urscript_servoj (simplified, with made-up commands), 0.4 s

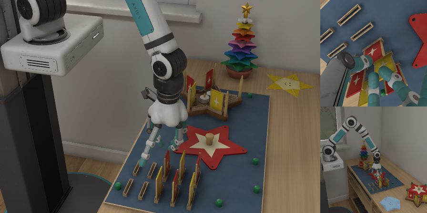R joints 23 34 115 0 31 -22, 497 -183 884, 0 0 -100, 100 -1 0, 16, tips 0 -16 147, 113 -36 129, 10 13 147, -9 13 147, -113 -37 129. Torso joints 725. Base. Camera 691 -1012 1561, -21 81 -54, 97 25 0
servoj([0.3956, 0.5971, 2.0004, -0.0045, 0.5451, -0.3808])
rq_move(229)
set_thumb([0.000, -0.016, 0.147])
set_index([0.113, -0.036, 0.129])
set_middle([0.010, 0.013, 0.147])
set_ring([-0.009, 0.013, 0.147])
set_little([-0.113, -0.037, 0.129])
set_torso([0.725])
set_base([0.000, 0.000, 0.0000])

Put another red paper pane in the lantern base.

servoj([0.3913, 0.5958, 2.0020, -0.0050, 0.5444, -0.3761])
set_index([0.114, -0.037, 0.128])
set_little([-0.113, -0.037, 0.128])
set_base([0.000, 0.000, 0.0001])
